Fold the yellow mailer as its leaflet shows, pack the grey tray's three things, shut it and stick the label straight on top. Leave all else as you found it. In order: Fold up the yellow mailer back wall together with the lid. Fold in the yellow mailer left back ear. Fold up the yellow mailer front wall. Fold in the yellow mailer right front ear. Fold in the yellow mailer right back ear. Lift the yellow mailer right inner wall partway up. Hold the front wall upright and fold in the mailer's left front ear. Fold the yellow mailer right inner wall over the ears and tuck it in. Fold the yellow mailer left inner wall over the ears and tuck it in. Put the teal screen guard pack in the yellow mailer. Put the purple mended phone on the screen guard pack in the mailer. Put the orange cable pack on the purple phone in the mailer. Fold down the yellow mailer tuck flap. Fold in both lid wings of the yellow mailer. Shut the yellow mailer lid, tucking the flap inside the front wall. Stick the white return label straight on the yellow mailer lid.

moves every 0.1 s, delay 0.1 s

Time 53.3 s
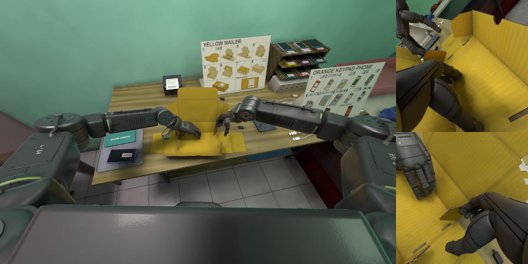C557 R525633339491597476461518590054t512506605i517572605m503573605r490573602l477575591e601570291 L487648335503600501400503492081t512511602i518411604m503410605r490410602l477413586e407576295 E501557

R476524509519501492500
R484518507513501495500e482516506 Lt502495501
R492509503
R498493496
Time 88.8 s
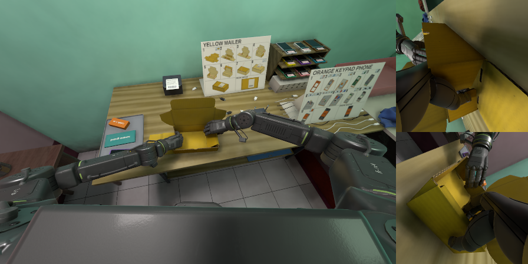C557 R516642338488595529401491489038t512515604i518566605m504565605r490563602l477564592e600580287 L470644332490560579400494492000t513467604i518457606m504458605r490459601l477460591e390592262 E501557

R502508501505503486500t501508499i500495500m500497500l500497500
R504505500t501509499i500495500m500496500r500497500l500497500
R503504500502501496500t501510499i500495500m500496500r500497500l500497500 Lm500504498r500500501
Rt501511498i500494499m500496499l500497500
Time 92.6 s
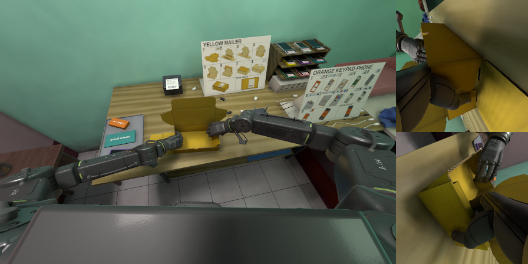C557 R519643338497591542401502488019t513525603i518558605m503556605r490553602l477553592e602577286 L470644332490560579400494492000t513468604i518458605m504458604r489460602l477460591e390592262 E501557

R500499497514500502500t503519494i499485496m501490496
Rt502517495m500490496
Ri499486496
R500499499m500491497r500498499
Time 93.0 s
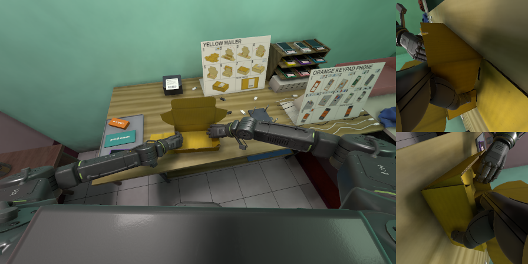C557 R519643338495585553401502488020t513524604i518558606m504555605r490552602l477552592e604579283 L470644332490560579400494492000t513468604i518458605m504458604r489460602l477460591e390592262 E501557

Rt502519494m500492497 Lt499473486i497524486m500503499r501504498
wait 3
R499503501491502495500
R498506502483504491500
R498505502484504491500
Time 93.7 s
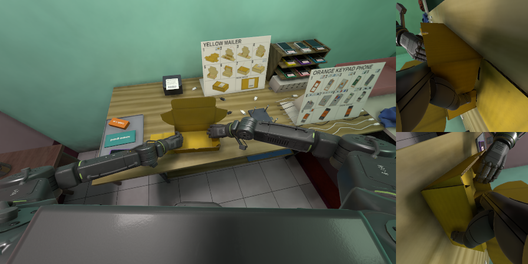C557 R519643338498587549401504489019t513524604i518557606m504555605r490551601l477552592e602579286 L470644332490560579400494492000t512468604i518458605m504458605r489460602l477460591e390592262 E501557

R499503500t503521492m500492496
R500503499496501497500t503525490i499486495m500491496r500500501
Rt504528488i499485495
Rt504529488i500484495
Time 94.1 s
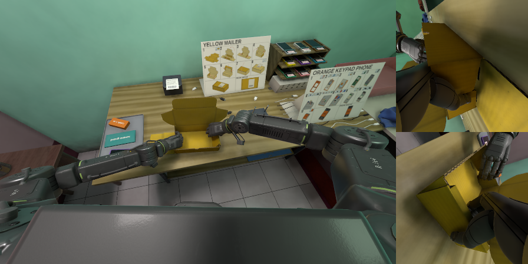C557 R519644338505592539401509491019t512523604i517556605m503554604r490550601l477552592e599577289 L470644332490560579401494492000t512468604i518458605m504458605r489460602l477460591e390592263 E501557

Ri500485495r500499500
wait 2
R500502499t502515496i500492498m501495499
R500501499t501500500i501500500m500499500r500500501
Rt500499500i500501500m500501500r500501500l500501500
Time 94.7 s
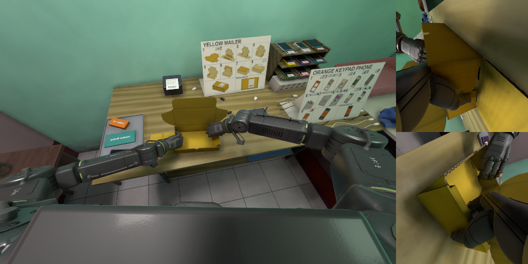C557 R519644338505592539401509491019t512523604i517556605m503554604r490550601l477552592e599577289 L470644332490560579401494492000t512468604i518458605m504458605r489460602l477460591e390592263 E501557

R501501499499500500500t500499500i500501500m500502500r500502500l500502500
R501502498494500502500t500499500i500502500m500503500r500503500l500503500
R502503497489500504500t500499500i500502500m500503500r500504500l500504500
R502503496485500505500t500499499m500503500
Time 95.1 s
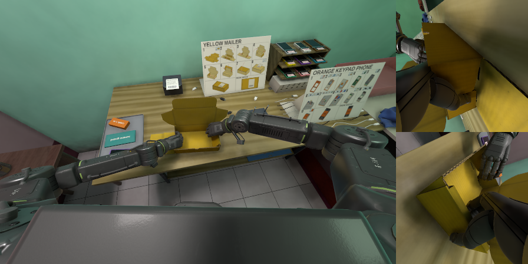C557 R519644338505593537401509491024t512521605i518559606m503556604r489552601l477553592e599577289 L471644332490560579401494492000t512468604i518458605m504458605r489460602l477460591e390592262 E501557

R502503495483500505500r500503500
R501504495482500504500
R501505495483500502500
R500504496487500501500
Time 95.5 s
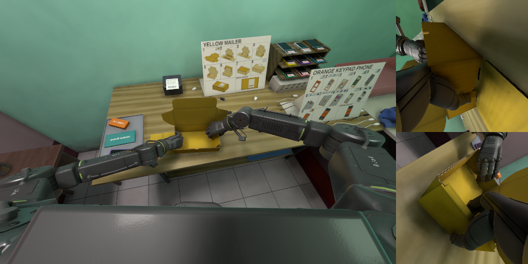C557 R519645336500598520401502490027t512520604i517561606m503559604r489556601l476556592e598577290 L471644332490560579401494492000t512468604i518458605m504458605r489460602l477460591e390592262 E501557

Ri500499499r500499500
hold
R501501499t501504500i500497499m501501501r500501501
Rt501511498i500494499m501499500r500500501
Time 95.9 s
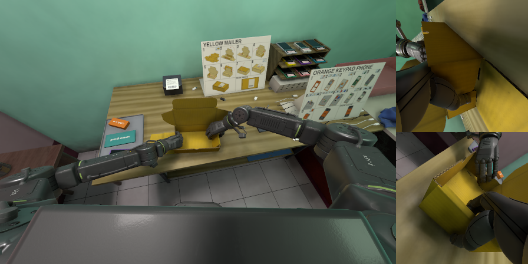C557 R519646335499600508401500490028t512520604i517560605m503559604r489556601l476556592e596579291 L471644332490560579400494492000t512468604i518458605m504458605r489460602l477460591e390592262 E501557

Rt502518495i500490498m501497499r501499500
Rt503525491i500485496m500494498r501496499
R500500499t503525490i500485496m500494498r501495499
R500500499t502525491i499485496m500494499l500499500
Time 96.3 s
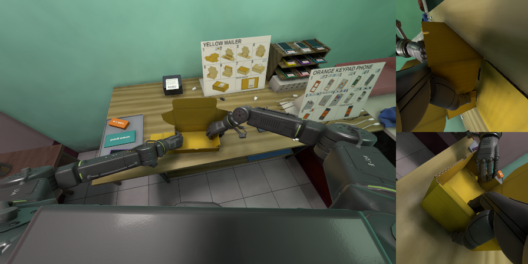C557 R520646335499600508401500490020t513525603i518557604m503557604r490556602l476556592e596579291 L470644332490560579400494492000t512468604i518458605m504458605r489460602l477460591e390592262 E501557

R501499499500499501500t502525491i499485496m500494499r500496499
R502499499500499503500t502525490i499484495m500494499r500495499l500498500
R503499500500499506500
R504499500500500508500
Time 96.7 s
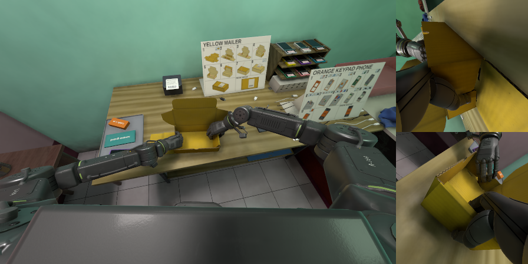C557 R520646335497600508401498489017t513526603i517557605m503556605r490555602l476555592e596579290 L470644332490560579400494492000t512468604i518458605m504458605r489460602l477460591e390592262 E501557

R504498500500500509500m501493498r500494498e505504494
R504498500499500508500 Lt501473486m500502499
hold
hold
